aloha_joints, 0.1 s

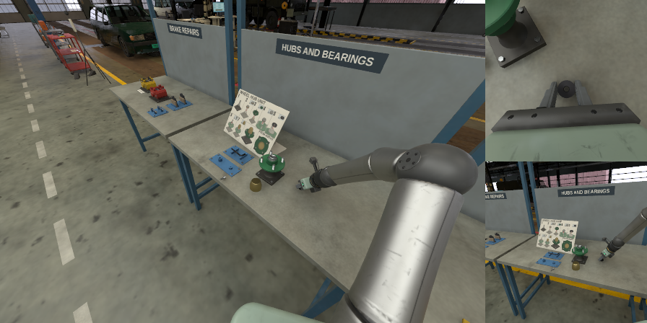R joints 24 46 25 104 29 9 109, 657 23 16, 46 30 -83, 54 -84 0, 35. Torso joints 539. Camera 14 170 698, 73 17 -66, 23 -97 0
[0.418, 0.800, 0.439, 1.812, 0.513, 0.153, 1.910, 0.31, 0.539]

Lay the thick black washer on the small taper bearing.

[0.427, 0.762, 0.434, 1.820, 0.516, 0.186, 1.911, 0.23, 0.539]
